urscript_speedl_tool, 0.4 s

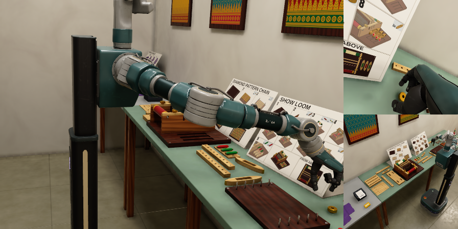R 512 483 1039, 0 100 1, 100 0 0, 22, tips 14 21 124, 15 73 125, 6 44 74, -10 40 66, -21 39 60. Base. Camera 1348, 1 25 97, 100 -5 0

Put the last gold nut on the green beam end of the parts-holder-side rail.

speedl(in_tool([-0.085, 0.038, 0.027, -0.01, -0.01, 0.40]), a=5)
rq_move(195)
set_thumb([0.000, 0.000, 0.000])
set_index([0.000, 0.000, 0.000])
set_middle([0.000, 0.000, 0.000])
set_ring([0.000, 0.000, 0.000])
set_little([0.000, 0.000, 0.000])
set_base([0.000, 0.000, 0.000])
